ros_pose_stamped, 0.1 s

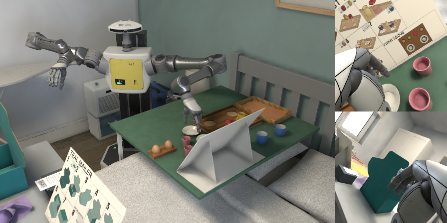R 497 -303 262, 58 -1 -81, 81 -2 58, 69, tips 12 8 134, 25 94 136, 7 93 135, -11 94 131. L 618 443 104, 3 -3 -100, -70 -71 0, 61, tips 10 2 134, 16 -103 136, 7 -47 81, -10 -43 71. Base. Camera 2108 469 978, -88 -9 -47, -10 100 -1
right_pose: {position: {x: 0.4970, y: -0.3027, z: 0.2616}, orientation: {x: 0.682, y: 0.664, z: 0.215, w: 0.217}}
right_gripper: {position: 0.0693}
right_thumb: {thumb_x: 0.0116, thumb_y: 0.0082, thumb_z: 0.1340}
right_index: {index_x: 0.0248, index_y: 0.0939, index_z: 0.1356}
right_middle: {middle_x: 0.0066, middle_y: 0.0934, middle_z: 0.1355}
right_ring: {ring_x: -0.0113, ring_y: 0.0941, ring_z: 0.1314}
left_pose: {position: {x: 0.6184, y: 0.4434, z: 0.1044}, orientation: {x: 0.925, y: -0.380, z: 0.019, w: 0.009}}
left_gripper: {position: 0.0607}
left_thumb: {thumb_x: 0.0100, thumb_y: 0.0019, thumb_z: 0.1340}
left_index: {index_x: 0.0160, index_y: -0.1032, index_z: 0.1356}
left_middle: {middle_x: 0.0070, middle_y: -0.0468, middle_z: 0.0805}
left_ring: {ring_x: -0.0105, ring_y: -0.0433, ring_z: 0.0710}
base: {forward: 0.0000, left: 0.0000, turn_left: 0.000}

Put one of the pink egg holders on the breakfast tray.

right_pose: {position: {x: 0.4972, y: -0.3029, z: 0.2615}, orientation: {x: 0.682, y: 0.664, z: 0.216, w: 0.216}}
right_thumb: {thumb_x: 0.0121, thumb_y: 0.0085, thumb_z: 0.1345}
right_index: {index_x: 0.0248, index_y: 0.0941, index_z: 0.1356}
right_middle: {middle_x: 0.0066, middle_y: 0.0936, middle_z: 0.1355}
right_ring: {ring_x: -0.0113, ring_y: 0.0939, ring_z: 0.1314}
left_pose: {position: {x: 0.6314, y: 0.4238, z: 0.0993}, orientation: {x: 0.935, y: -0.355, z: 0.007, w: 0.003}}
left_gripper: {position: 0.0606}
left_thumb: {thumb_x: 0.0098, thumb_y: 0.0018, thumb_z: 0.1340}
left_index: {index_x: 0.0160, index_y: -0.1033, index_z: 0.1355}
left_middle: {middle_x: 0.0071, middle_y: -0.0468, middle_z: 0.0807}
left_ring: {ring_x: -0.0104, ring_y: -0.0432, ring_z: 0.0708}
